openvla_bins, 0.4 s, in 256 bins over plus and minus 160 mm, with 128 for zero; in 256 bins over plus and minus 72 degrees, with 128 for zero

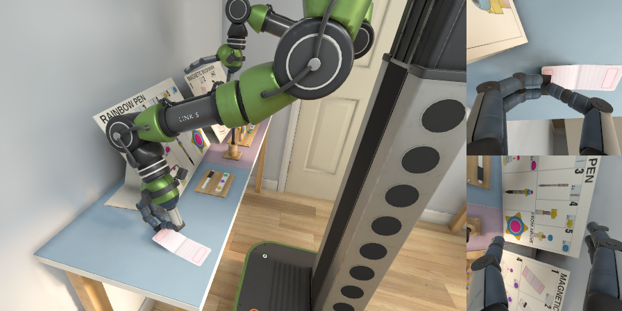R -88 -231 773, -69 68 26, -72 -58 -40, 126, tips 0 -75 146, 12 74 147, -12 74 147. L -171 166 556, -14 83 54, 82 40 -40, 5, tips 0 11 128, 12 -11 130, -12 -11 130. Base. Camera 463, 4 -86 -50

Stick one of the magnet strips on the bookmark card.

128 128 128 128 128 128 255 128 128 128 128 128 128 128 128 128 127 131 128 127 126 123 4 128 127 127 128 128 128 128 128 128 128 128 128
